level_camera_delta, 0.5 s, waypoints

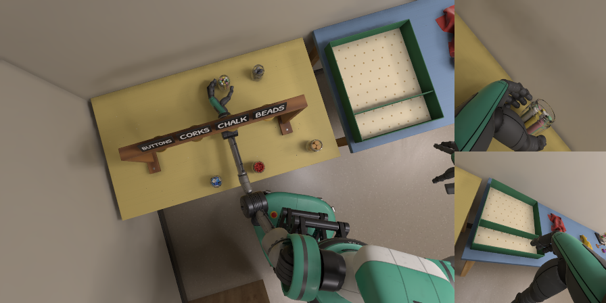R 694 895 21, 0 100 0, 14 0 99, 96, tips 15 -12 123, 21 106 124, 4 106 125, -13 107 122, -28 104 102. L -27 1190 382, 35 17 92, 93 1 -36, 66, tips 15 -7 124, 21 -90 125, 4 -88 125, -12 -89 122, -28 -91 109. Base. Camera 1247, -1 100 7, 100 1 0

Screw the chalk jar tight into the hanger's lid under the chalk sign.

R500500499500500500500 L506504512500500500484t500492500i500513500m500505500r500512500l500512500 B500500499
